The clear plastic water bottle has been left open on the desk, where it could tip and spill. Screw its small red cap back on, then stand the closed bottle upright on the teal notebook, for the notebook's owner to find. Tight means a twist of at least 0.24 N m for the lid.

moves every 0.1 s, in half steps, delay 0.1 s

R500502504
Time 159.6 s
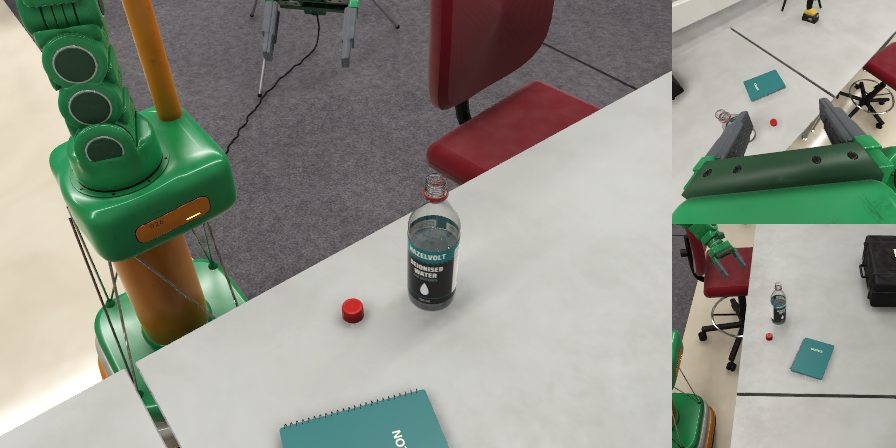C544 R483613446487557419401489508094e432540497

R504506496503488508500
R512512483510470523500
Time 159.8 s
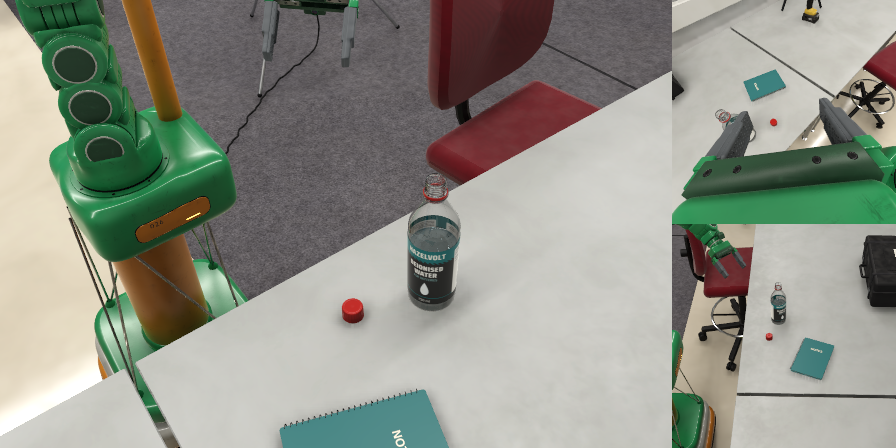C544 R483613446487557419401488507094e432540497

R517518470514450536500
R522522462516434542500
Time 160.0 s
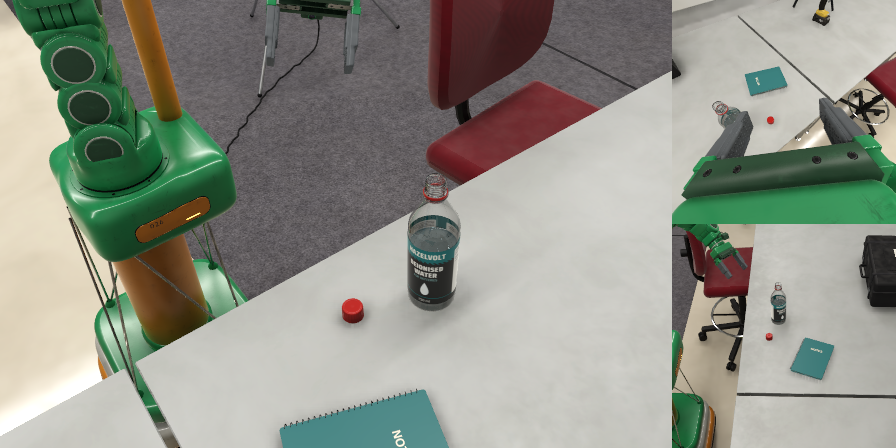C544 R485615443492560420403477492094e431541494

R522524460511426547500
R525524458505420549500
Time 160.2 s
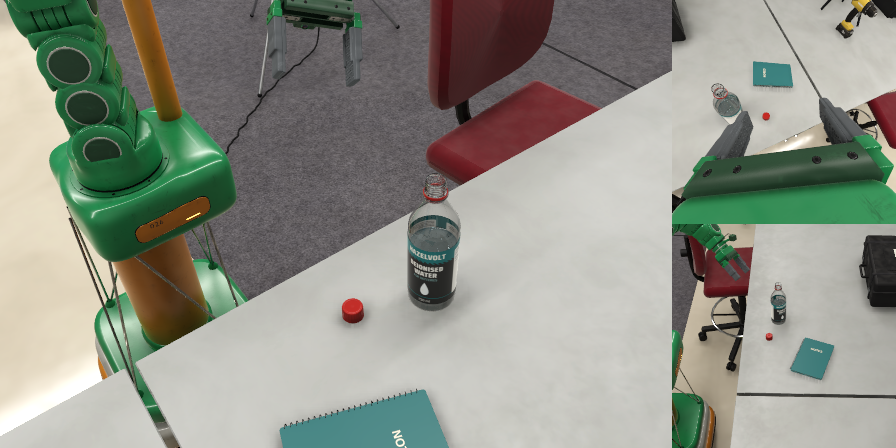C544 R487617438502563423414462466094e426541486

R523524458499418548500
R522524460493416546500e452516446
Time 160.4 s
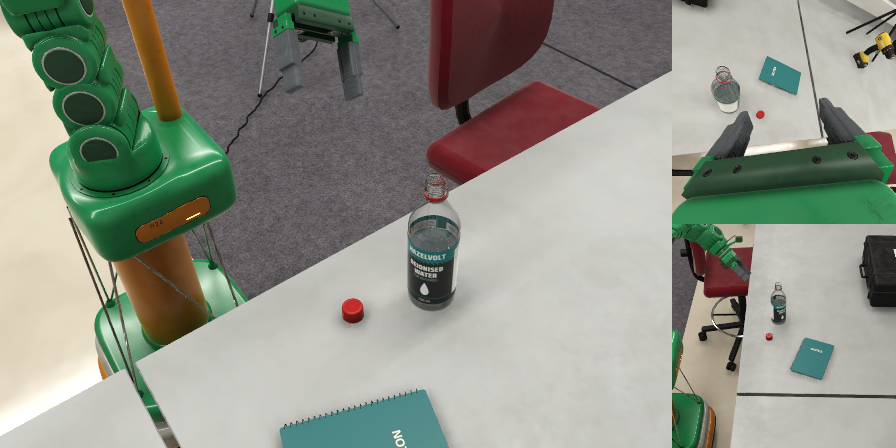C544 R490620433513565426437447443094e421543479

R520522460485416545500e456514461
R516524462479418546500e461514468
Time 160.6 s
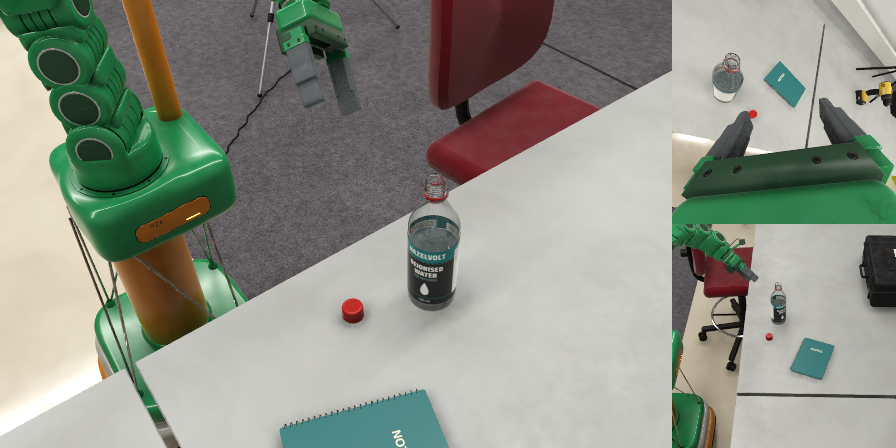C544 R493623429525566429468436430094e416545473

R512526463473420545500e470512477
R508526465469422545500e479508490
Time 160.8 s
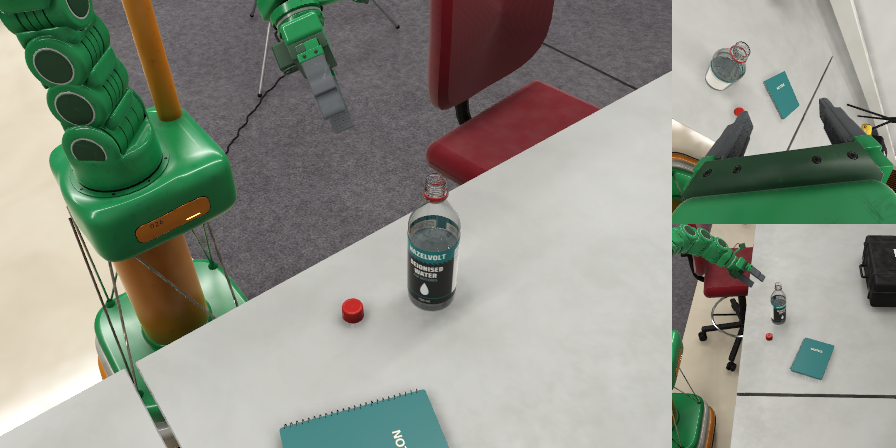C544 R494625424535564432502427432094e412546470

R501530470467424547500e490502503
R495532473463426548500e504500517
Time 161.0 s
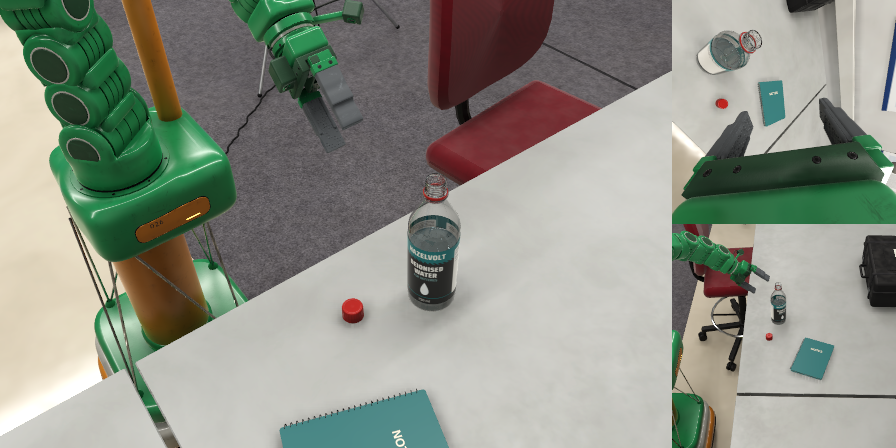C544 R495628420543562435533422447094e409547470

R486534476460426550500e519498530
R480542484462428554500e527502531
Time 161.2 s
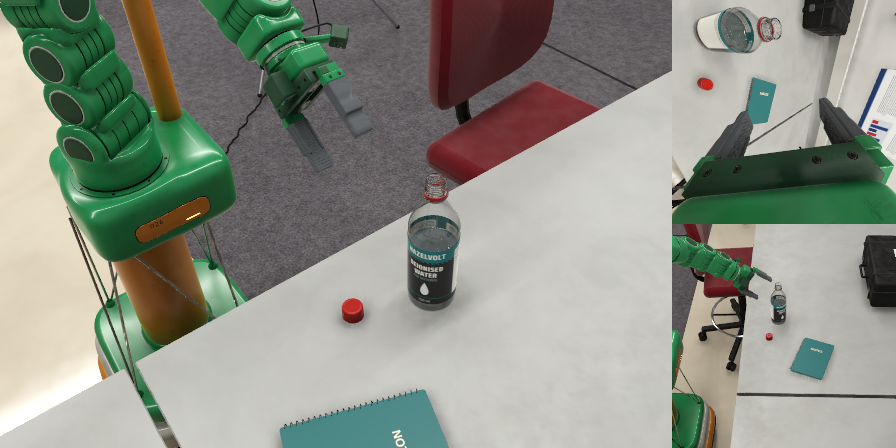C544 R494632417550561438559424472094e409547473

R471550489464432556500e528508517
R466554494467432559500e526510501
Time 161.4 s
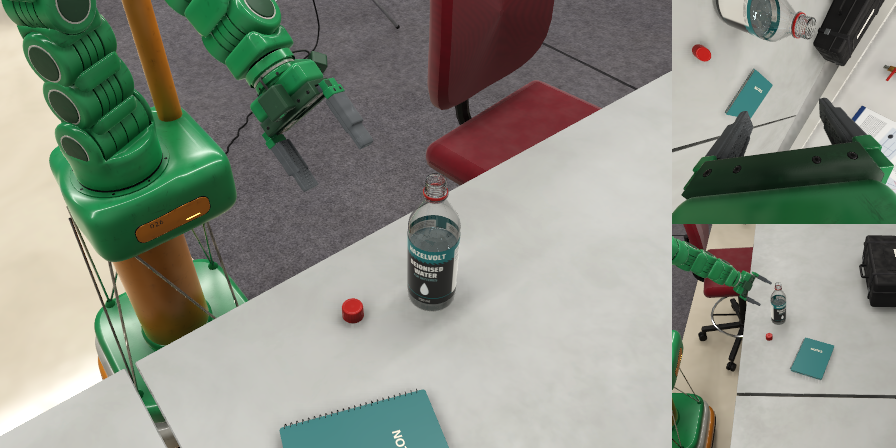C544 R492637415553563443577436502094e411547477

R468560499469432559500e527512489
R472564501471432559500e536514480
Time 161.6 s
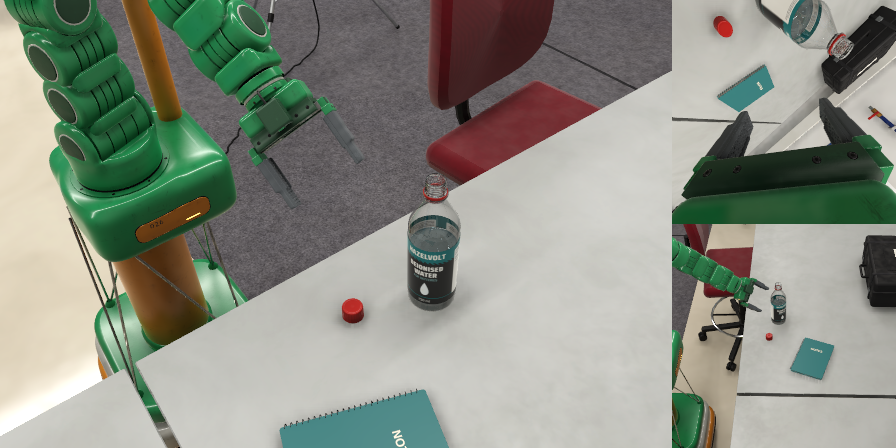C544 R489641414553566447584451523094e412548478

R475574503475430562500
R485578506479428560500
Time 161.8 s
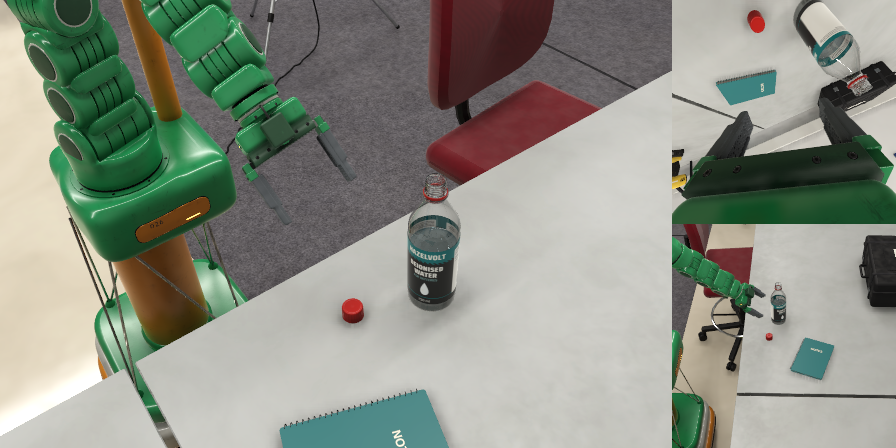C544 R485648414551572452583475550094e415549477

R497582506482428556500
R506586505484426555500
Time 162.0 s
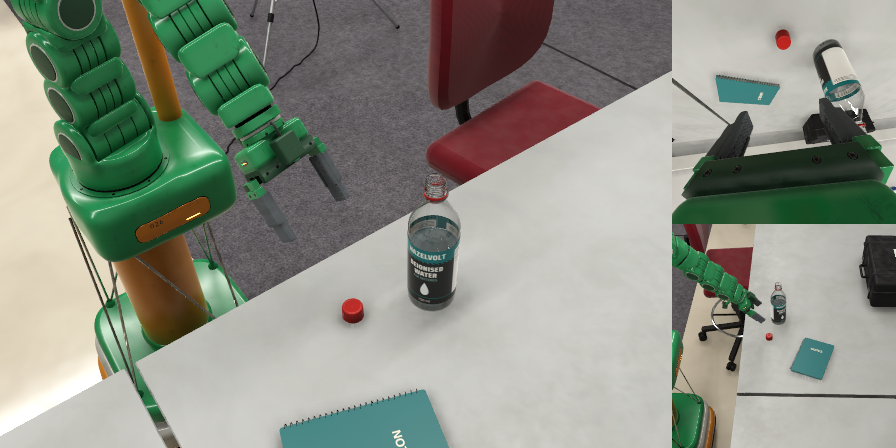C544 R483659415544581461563503577094e420551473

R513588505488422551500
R517590506493422548500
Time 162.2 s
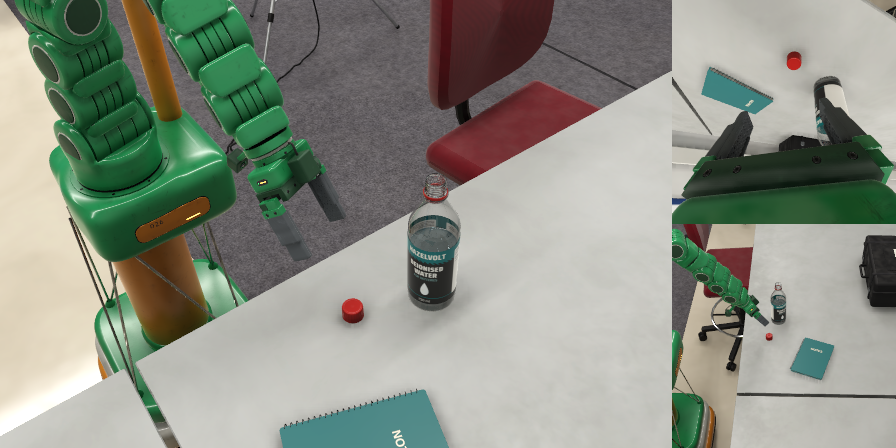C544 R484666415539585466544515589094e427554469

R517580506496430540500
R518564504497442530500e564540453
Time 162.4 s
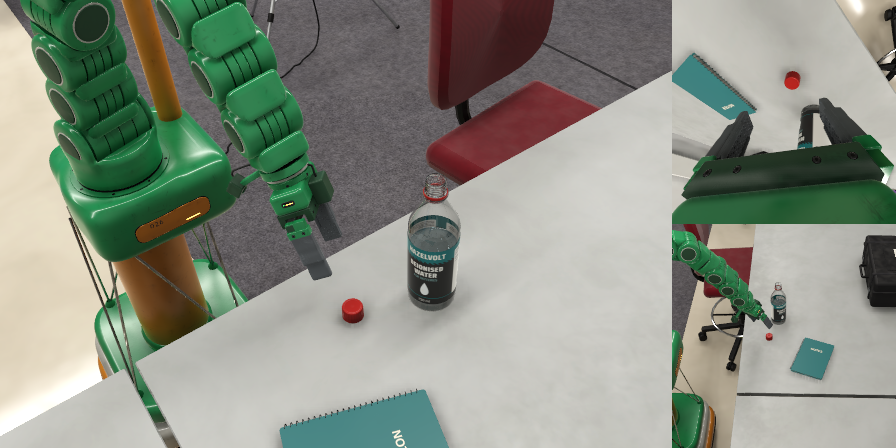C544 R486679415530592476504524597094e435559461

R511544505498462520500e548530469
R508520505499480510500e524518479
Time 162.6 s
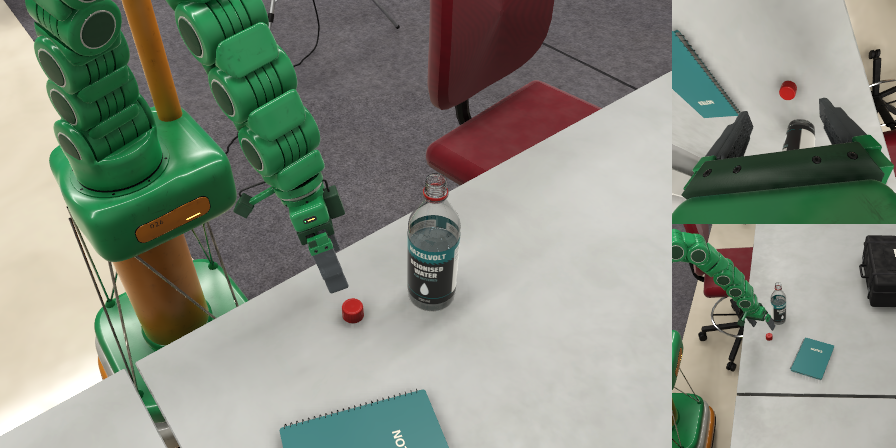C544 R487685415525595480482525595094e442563457

R504506502500492504500e512508485
R502502500e507506487
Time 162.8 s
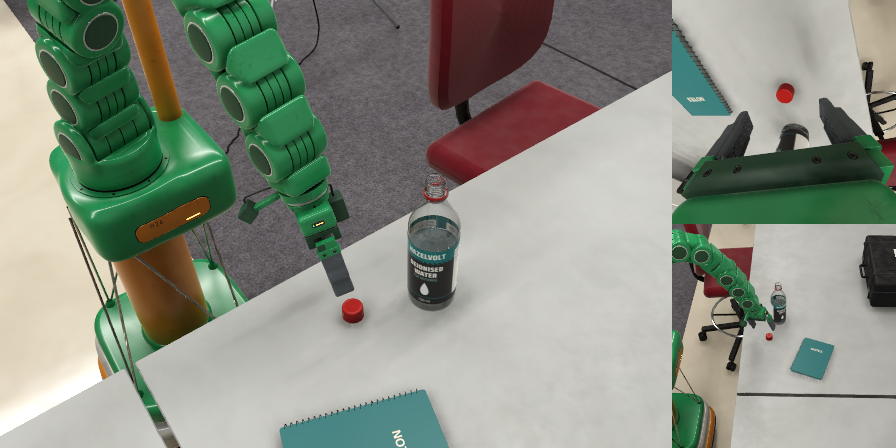C544 R488687416523596481476524594094e444565456

Re507506489
R502502502
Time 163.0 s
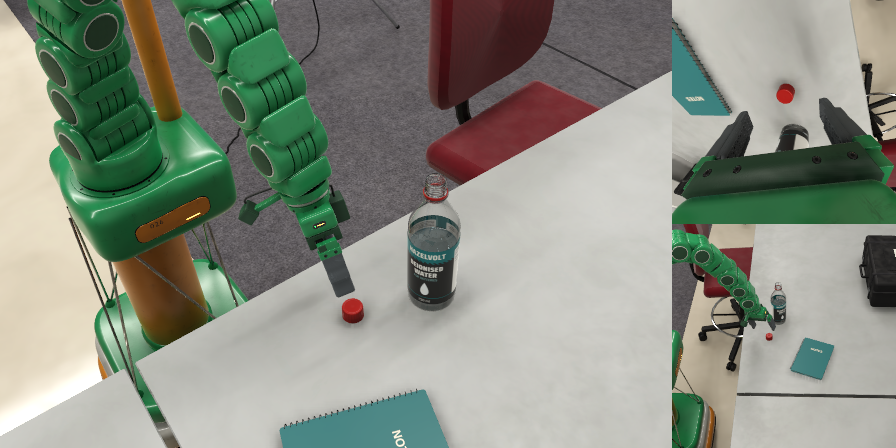C544 R488687415523596481475524594094e444565455

hold
hold
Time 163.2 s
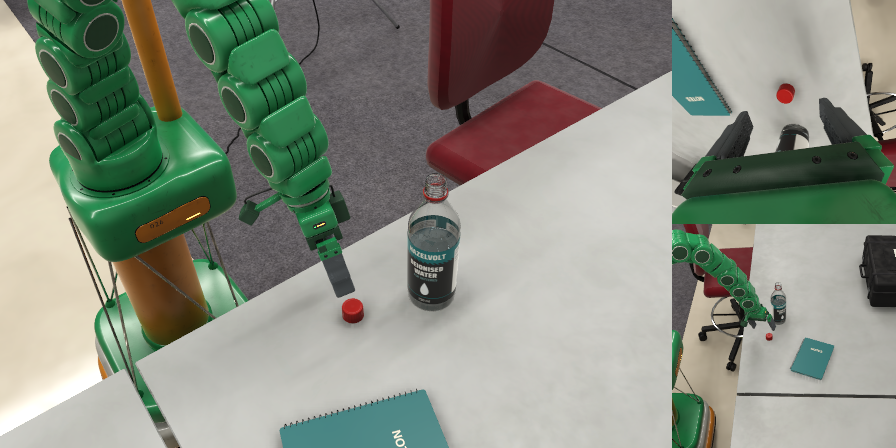C544 R488687415523596481475524594094e445565455

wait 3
R502502504
hold
hold
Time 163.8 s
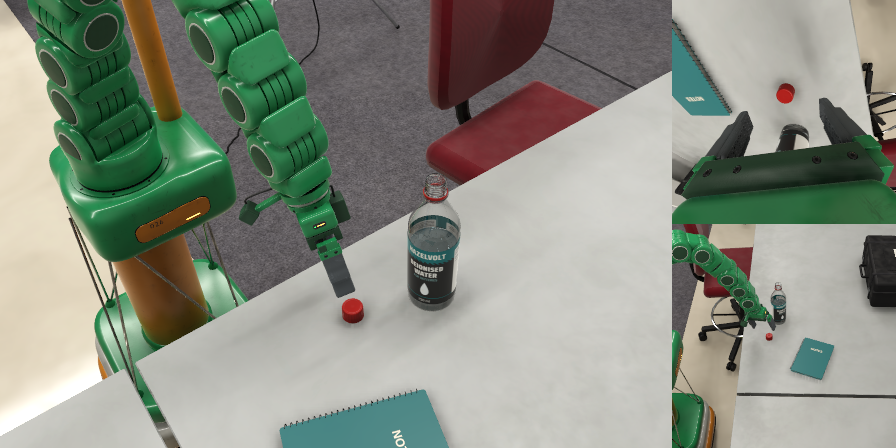C544 R488687416523596481476524594094e445565455

R502504502502500500491
R508520499509500509500
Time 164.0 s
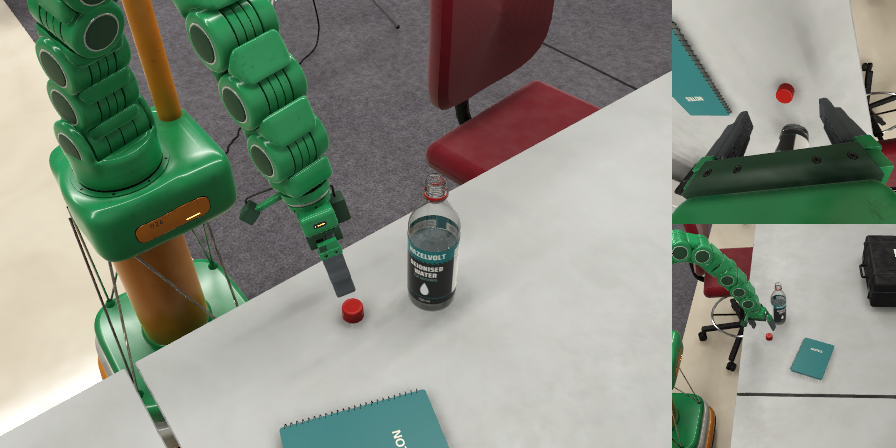C544 R488687416523596481476524594094e445565455

R513538495514498518482
R515550496518498522500
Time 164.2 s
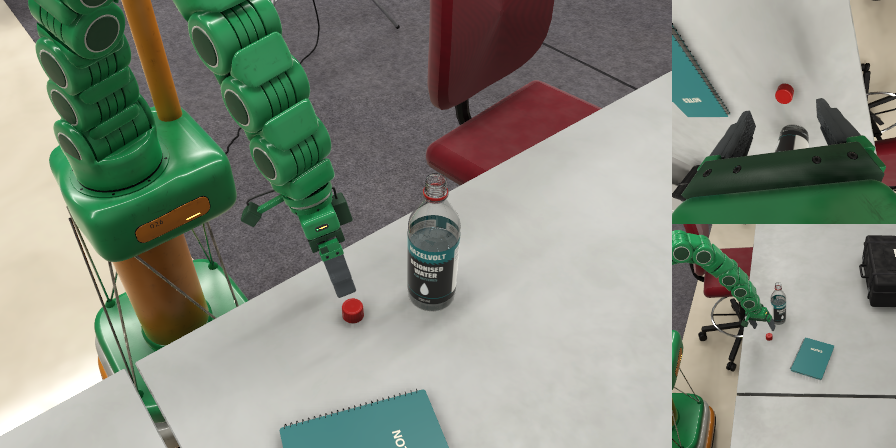C544 R489688415520597484475521595085e447566454

R517550494518500522488
R513554495516500520500
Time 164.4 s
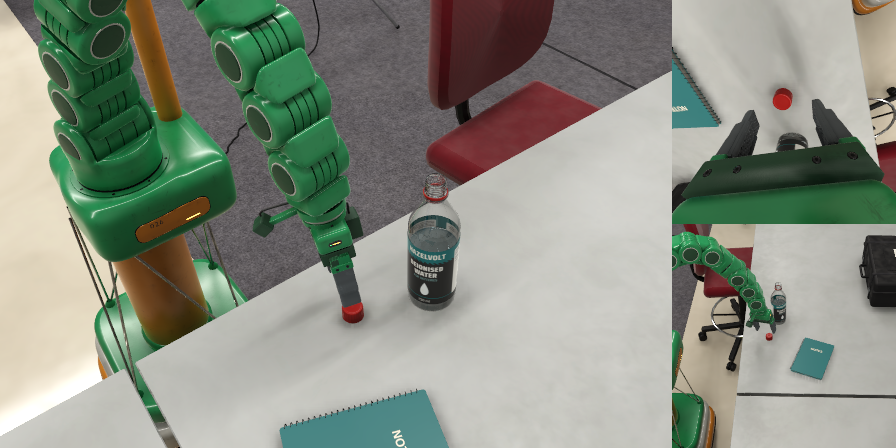C544 R490692415514598489473515595076e454570449

R511550495511500513491
R504548500507500509500
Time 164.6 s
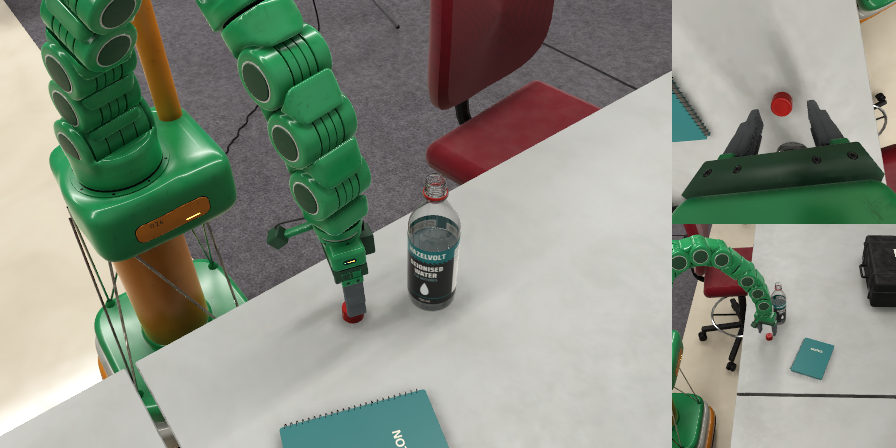C544 R492699413504600497472504596063e461576445

R504536500
R504520500
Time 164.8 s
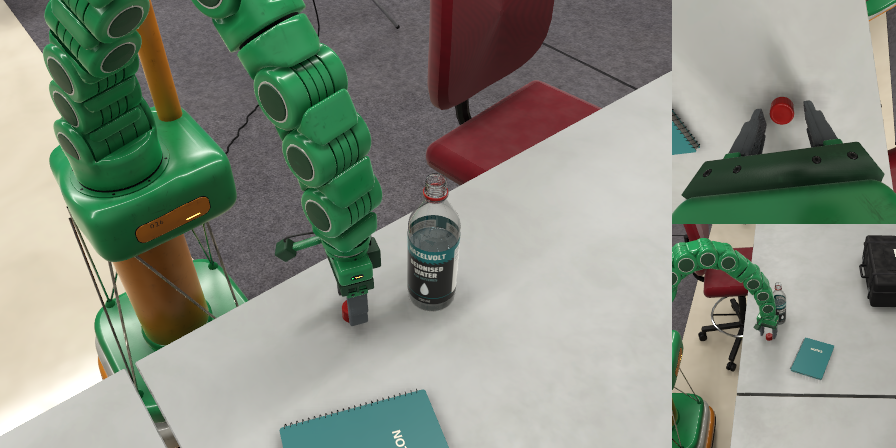C544 R493705413500600500472500596054e464580442

R502508502
hold
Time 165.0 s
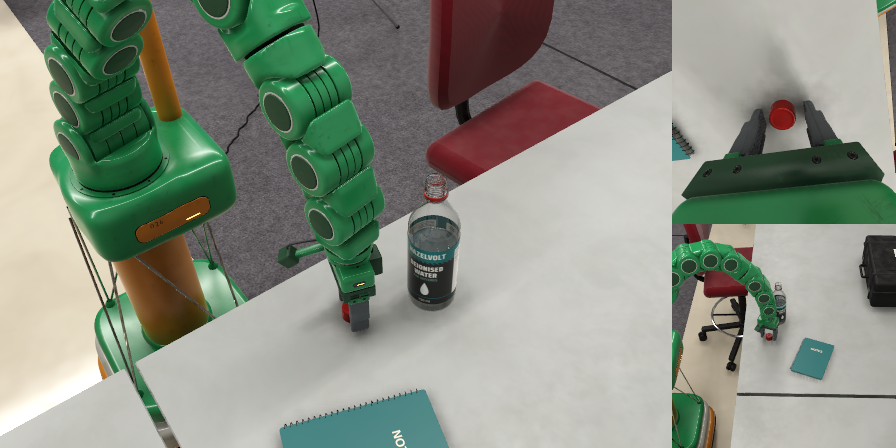C544 R493707413500600500472500596054e465582441

R500500502500500500460
R500500502500500500460
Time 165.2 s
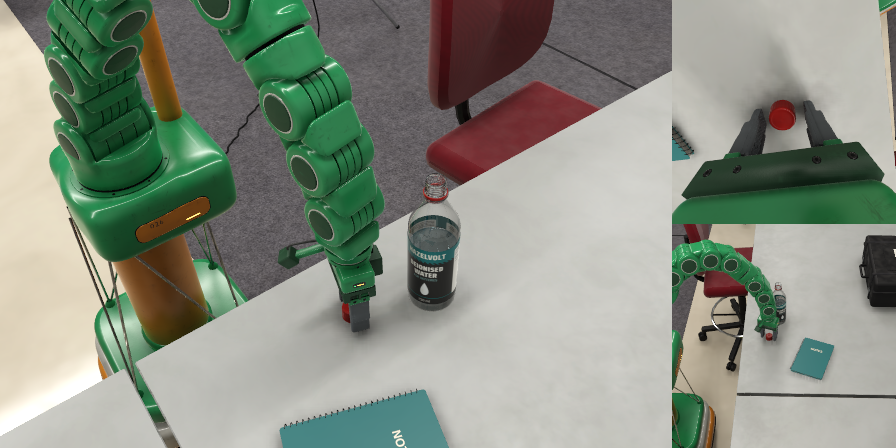C544 R493708413500600500472500596054e465582441

R502502502500500500460
R502502502500500500461
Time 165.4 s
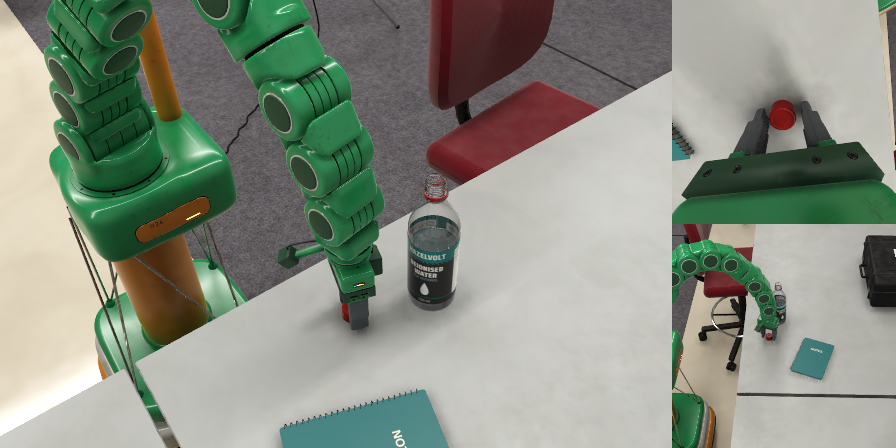C544 R493707413500600500472500596039e465582441

hold
hold
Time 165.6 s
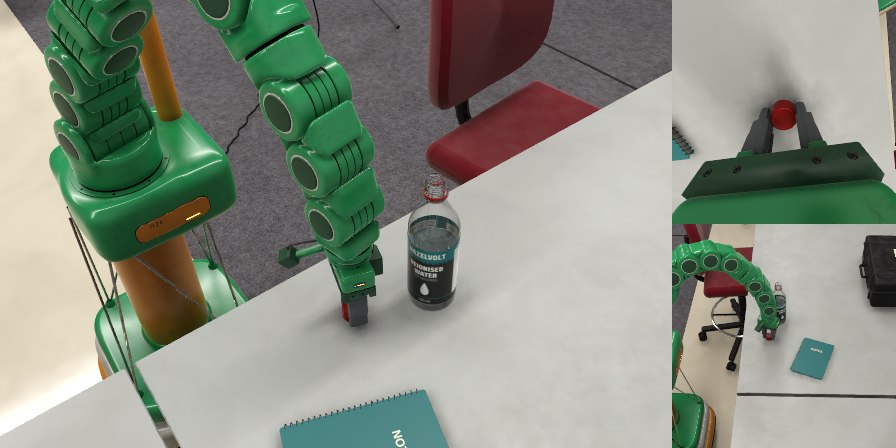C544 R493707413500600500472500596034e465582441

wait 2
R500472502498486500500
R500440502496470498500
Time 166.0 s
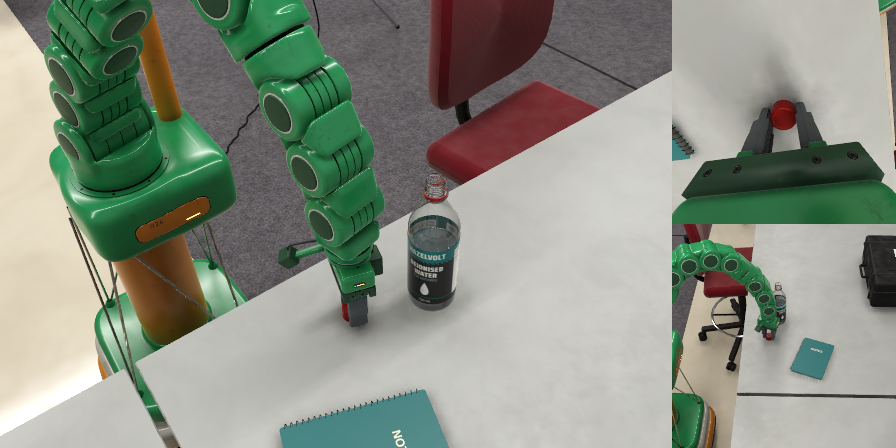C544 R493707413500600500472500596034e465582441

R500416502496458498500e468446517
R502400500496450498500e462438518
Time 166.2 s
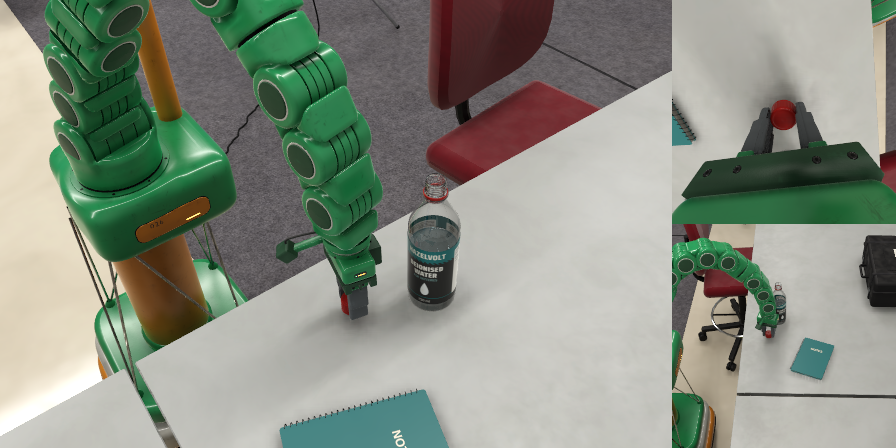C544 R493701413501600499461501592034e462577443

R504392502494442497500
R508390505492436497500
